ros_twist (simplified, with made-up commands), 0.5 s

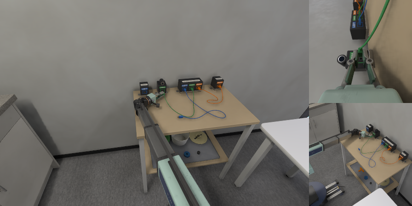R 1005 -62 47, 50 -87 0, 0 0 -100, 11. Base. Camera 41 156 709, 78 -13 -61, -16 -99 0

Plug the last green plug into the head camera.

twist: {linear: {x: 0.024, y: 0.002, z: 0.000}, angular: {x: 0.00, y: 0.00, z: 0.02}}
gripper: {position: 0.000}
cmd_vel: {linear: {x: 0.000, y: 0.000}, angular: {z: 0.000}}
